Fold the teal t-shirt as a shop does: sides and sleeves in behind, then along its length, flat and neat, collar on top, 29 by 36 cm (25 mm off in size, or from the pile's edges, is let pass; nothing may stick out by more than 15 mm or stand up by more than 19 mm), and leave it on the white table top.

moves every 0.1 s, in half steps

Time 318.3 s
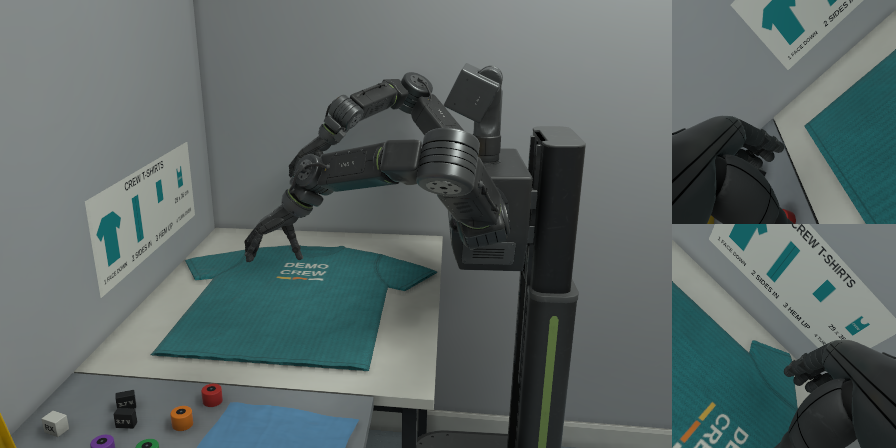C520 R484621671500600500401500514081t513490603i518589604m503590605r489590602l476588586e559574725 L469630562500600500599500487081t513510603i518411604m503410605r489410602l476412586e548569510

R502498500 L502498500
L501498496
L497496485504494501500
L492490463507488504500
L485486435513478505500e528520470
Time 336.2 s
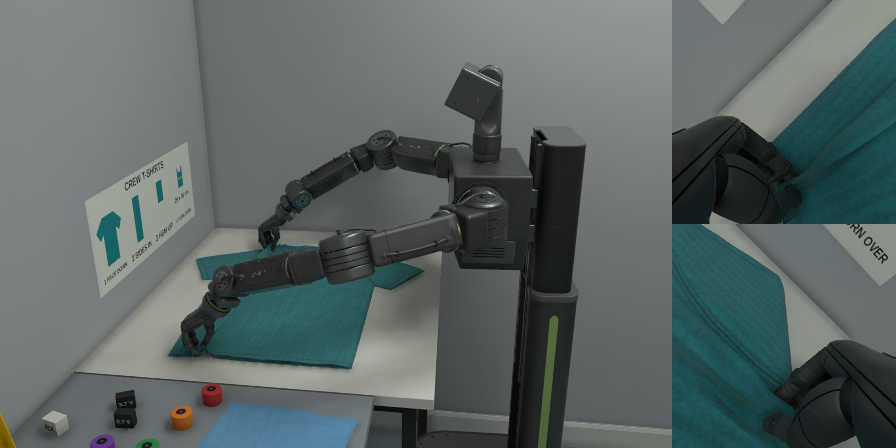C520 R448691722500600500402500518001t514531604i518545606m504545605r489539602l477540591e539616726 L422691575500600500598500482000t513466602i518454606m505455605r489461602l476459592e505621535

R502476499m500489495e497472497 L500478498i498520491e499474504
R502454499i498480491e499456498 L500458498t504473485r500501500e499458504
R502434499e500444500 L502436499l500501500e500446500
R504432499i498480490e500444500 L505432497i498521490m502510495e500444500
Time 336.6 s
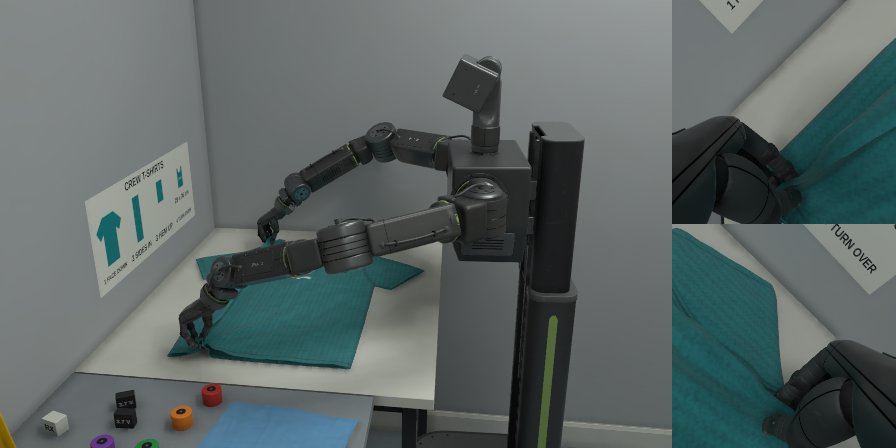C520 R448684722500600500402500518001t514531604i517544606m507544606r489539602l477540591e539610726 L421684575500600500598500482000t513465603i518454606m502455605r489461602l476460592e506615535

R504438499e497446497 L504436499e499444504
R502442499e497446497 L502440499t504472485e499446504
R502442499e497446497 L502444500e499448506
R502440499i498480490e497446497 L502442499e499446504
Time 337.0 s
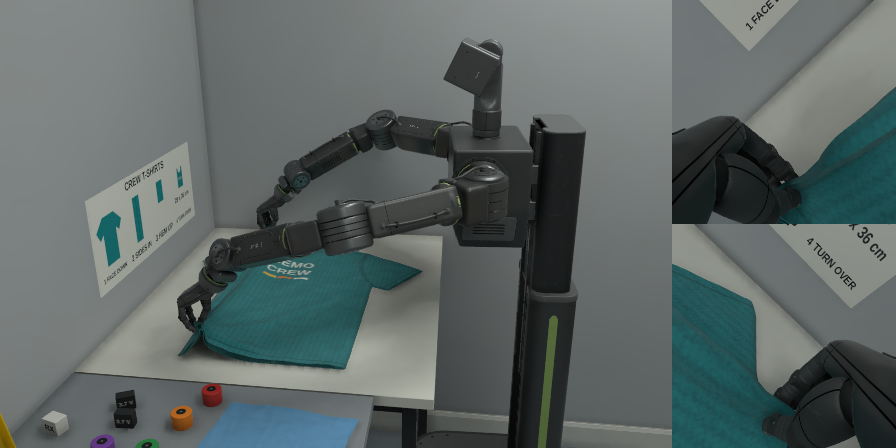C520 R448674722500600500402500518001t514531604i518544606m507544606r489539602l477540591e539600726 L421675575500600500598500482000t512465603i517453606m502455605r489461602l476460592e506606534

R502444499e497448497 L504444499i499522490m502511495e499448504
R502442499e497446497 L504442499t505472484e499446504
R502444499e495448497 L504444499e499448506
R502448499e493448494 L502448499i498523490e498448508
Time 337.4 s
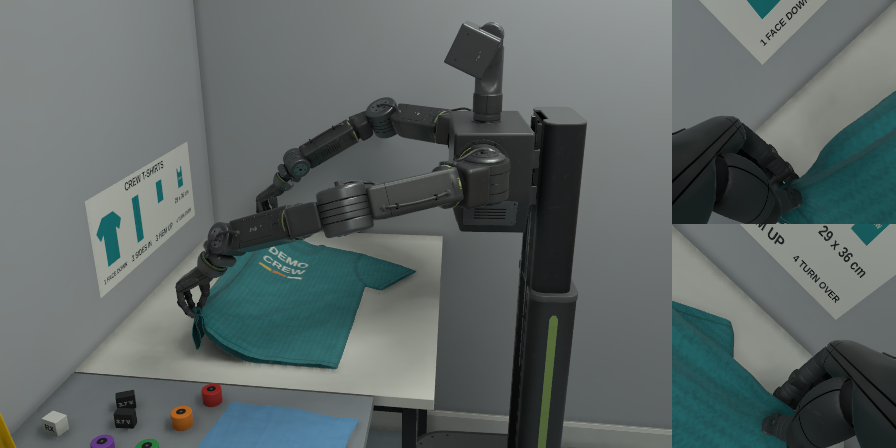C520 R448665722500600500402500518001t514531604i518544606m507544606r489539602l477540591e539591726 L421666575500600500598500482000t512466603i517453606m503455606r489461602l476460592e506597534

R502460499e493458494 L502460499e498458508
Re493474494 Lm501512494
Lt504470483
hold
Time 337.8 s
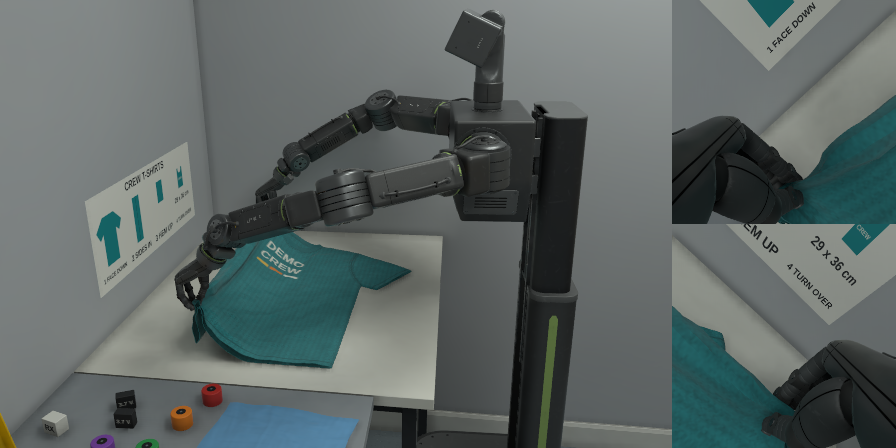C520 R448662722500600500402500518001t514531604i518544606m507544606r489539602l477540591e539586726 L421662575500600500598500482000t513466603i519454607m505456606r489461602l476460592e506591535

hold
hold
hold
hold
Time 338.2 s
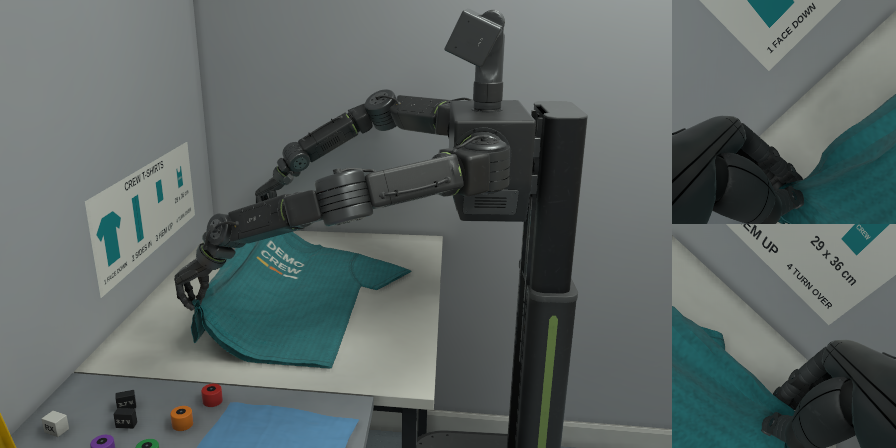C520 R448662722500600500402500518001t514531604i518544606m507544606r489539602l477540591e539586726 L421662575500600500598500482000t514466604i519454607m505456606r489461602l476460592e506591535

hold
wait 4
R500488498500500502500 L500490498500500502500
R499478498501500502500 L496480499
R494464499501500504500 L492466498501500504500
